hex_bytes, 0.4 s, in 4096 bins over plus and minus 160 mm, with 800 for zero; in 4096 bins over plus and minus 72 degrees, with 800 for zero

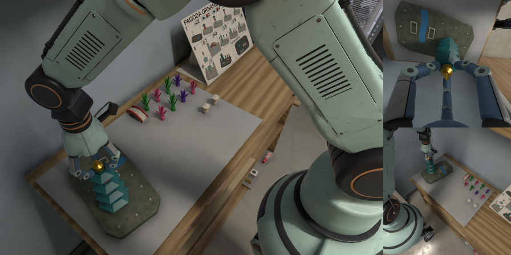R -227 529 345, 0 100 0, 47 0 -88, 33, tips 0 -24 147, 21 12 147, -21 12 147. Base. Camera 1516, 0 75 66, 100 0 0

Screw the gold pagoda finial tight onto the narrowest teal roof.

7FD7FC8018017F73FBD8280083F7FF7C17DB7FF8417D1800800800800
